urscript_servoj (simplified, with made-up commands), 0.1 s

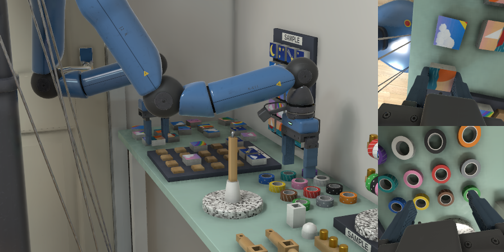R joints 17 23 82 0 -105 -17, 549 -362 77, 0 0 -100, 0 -100 0, 94. L joints -21 -13 118 0 -105 112, 334 119 36, 0 0 -100, 100 2 0, 41. Torso joints 709. Base. Camera -149 -1628 568, 31 91 -26, 95 -32 -1
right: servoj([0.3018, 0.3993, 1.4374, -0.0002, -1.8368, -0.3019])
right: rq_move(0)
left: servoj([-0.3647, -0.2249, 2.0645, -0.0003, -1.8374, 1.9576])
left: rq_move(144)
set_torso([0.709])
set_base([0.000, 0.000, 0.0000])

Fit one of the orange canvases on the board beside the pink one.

right: servoj([0.3022, 0.4000, 1.4357, 0.0000, -1.8361, -0.3022])
left: servoj([-0.4095, -0.1895, 2.1411, -0.0004, -1.9518, 2.0020])
left: rq_move(169)
set_base([0.000, 0.000, -0.0002])
